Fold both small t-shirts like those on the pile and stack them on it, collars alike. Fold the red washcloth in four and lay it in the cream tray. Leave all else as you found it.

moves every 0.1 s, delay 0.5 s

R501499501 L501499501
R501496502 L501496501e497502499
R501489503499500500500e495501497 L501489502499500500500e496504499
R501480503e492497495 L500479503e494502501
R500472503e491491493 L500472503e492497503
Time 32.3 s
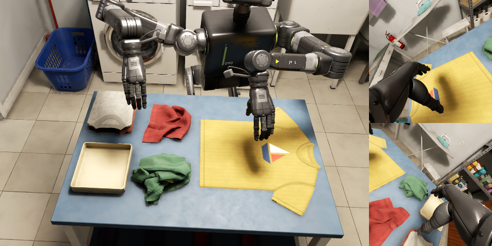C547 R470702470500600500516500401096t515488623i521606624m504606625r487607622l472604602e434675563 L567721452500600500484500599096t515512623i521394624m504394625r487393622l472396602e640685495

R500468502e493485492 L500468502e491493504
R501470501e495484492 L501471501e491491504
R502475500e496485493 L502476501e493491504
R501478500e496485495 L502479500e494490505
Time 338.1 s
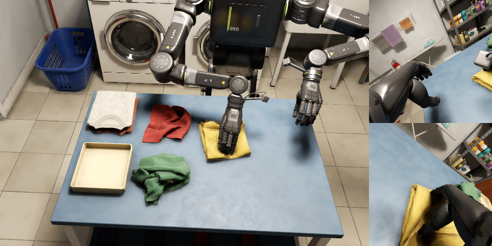C547 R555757466500600500470500405096t515488623i521604625m504607625r488607621l472605602e487710518 L609724464477589461512543590062t515492624i521415625m504415625r487414621l474417611e697678530

R501500506500505500500m500499500
R500500504500503500500t502500501 Ll500499500
R500500502500502500500t501502501r500499500 Ll500499500
R500500502t501503501
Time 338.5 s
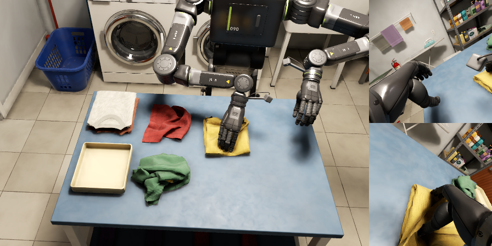C547 R556757468500600500461500408096t516488622i521604625m504607625r488607621l472605602e491711517 L609724464477589461512543590062t515492624i521415625m504415625r487414621l474415610e697678530

Rt501503500 Ll499498499
Rt501503500 Ll499498499
Rt501502500r500499500
Rt500501500 Ll500499499
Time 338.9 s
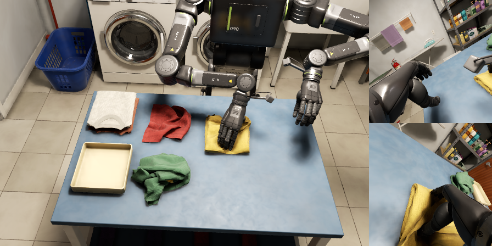C547 R557757469500600500456500410096t516489623i521604625m504607625r488607622l472605602e492712517 L609724464477589461512543590062t515492624i521415625m504415625r487414621l474416611e697678530

Ll499494498
hold
Rm500499500
hold
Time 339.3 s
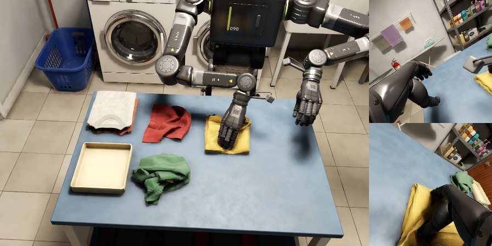C547 R557757470500600500456500410096t516491623i521604625m504607625r488607622l472605602e492712517 L609724464477589461512543590062t515492624i521415625m504415625r487414621l474418611e697678530

Ll500499500
Rt500501500
hold
Ll499498499
Rt500502501 Ll499498499
hold
Ll500499499
Rt499501500r500500499 Ll500499500
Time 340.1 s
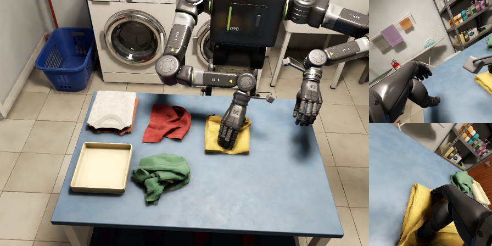C547 R557757470500600500456500410096t516491622i521604625m504606625r488607622l472605602e492712517 L609724464477589461512543590062t515492624i521415625m504415625r487414621l473415610e697678530

Ll500499500
hold
Ll500498499
Rm499500500r500500501 Ll500498499
hold
Ll500499500
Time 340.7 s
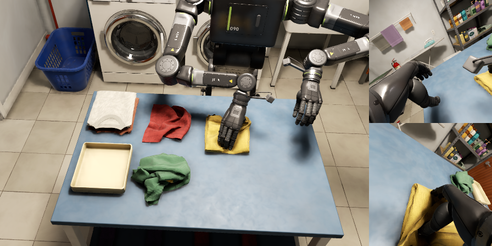C547 R557757470500600500456500410096t516491623i521604625m504606625r488607621l472605602e492712517 L609724464477589461512543590062t515492624i521415625m504415625r487414621l473417611e697678530

Ll498494498 B499500500
B498500500
Rm500499500 B497500500
Rr500499500 Ll500499500 B496499500
B495499500
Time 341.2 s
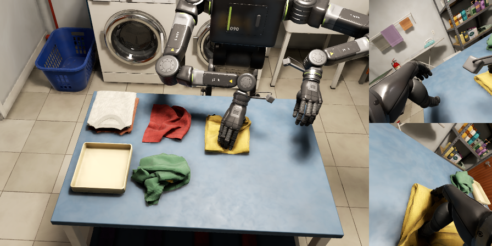C547 R557757470500600500456500410096t515491623i521604625m504606625r488607621l472605602e492712517 L609724464477589461512543590062t515492624i521415625m504415625r487414621l474418611e697678530

B494499500
Ll499498499 B492500500
R499500501 Ll499498499 B492500500
Ll500498499 B491499500
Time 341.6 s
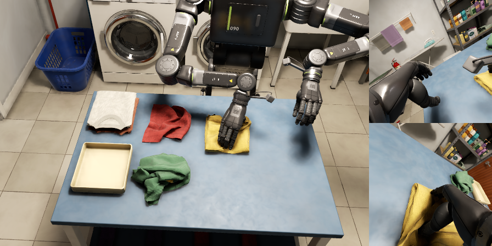C547 R557757471500600500455500410096t516492623i521604625m504606625r488607622l472605602e492712518 L609724465477589461512543590062t515492624i521415625m504415625r487414621l473416611e697678531

Ll500499499 B491499500
Rm501500501 Ll500499500 B490499500
Ll500499500 B490499500
B489499500
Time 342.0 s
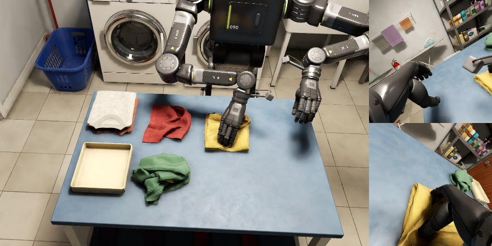C547 R557757474500600500455500410096t515492623i521604625m504606625r488607621l472605602e493712521 L610724468477589461512543590062t515492624i521415625m504415625r487414621l473416611e698678534

Rm500499500 Ll499498499 B489499500
Ll499498499 B489499500
Rt501500500 B489499500
Rm499499500r500499501 Ll500499499 B489499500
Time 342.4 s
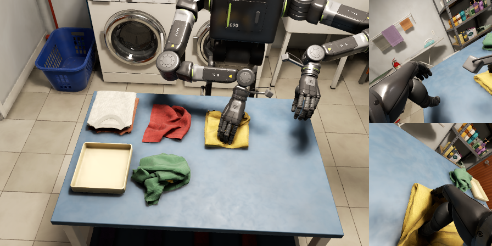C547 R557757478500600500455500410096t515492623i521604625m504607626r488607621l472605602e493712525 L610724472477589461512543590062t515492624i521415625m504415625r487414621l474417611e698678538

Ll499494498 B490499500
B490499500
Rt499500500 B491499500
B491499500
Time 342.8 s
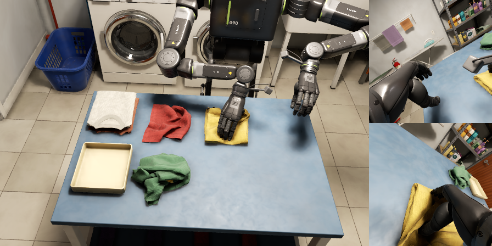C547 R557757483500600500455500410096t516492623i521604625m505607626r488607621l472605602e493712530 L610724478477589461512543590062t515492624i521415625m504415625r487414621l474418611e698678543

Ll500499500 B493500500
Rr499500500 B493500500
B494500500
Rr500500499 Ll499498499 B495499500
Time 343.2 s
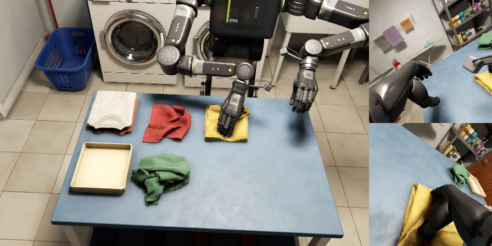C547 R557757487500600500455500410096t516492623i521604625m504606625r488607622l472605602e493712534 L610724481477589461512543590062t515492624i521415625m504415625r487414621l473416611e698678547

Ll499498499 B497499500
Rt499500500 B498500500
Ll500499499
Ll500499500 B499500500
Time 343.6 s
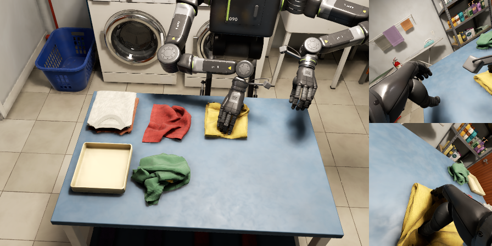C547 R558757490500600500455500410096t516492623i521604625m504606625r487607622l472605602e493712537 L610724484477589461512543590062t515492624i521415625m504415625r487414621l473415610e698678550

Ll500499500 B498500500
Ll499494498 B497500500
B496499500
Rm500500499r500500501 Ll500498499 B495499500
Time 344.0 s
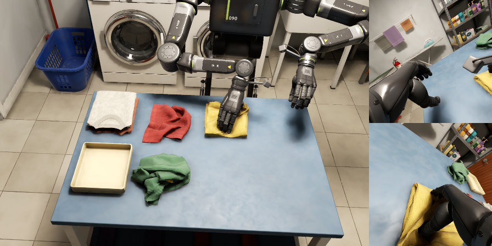C547 R558757491500600500455500410096t516492623i521604625m504606625r487607621l472605602e493712538 L610724485477589461512543590062t515492624i521415625m504415625r487414621l474418611e698678551

Ll500499500 B494499500
Ll500499500 B492500500
Rr500499500 B491499500
Rm501499501 Ll499498499 B491499500
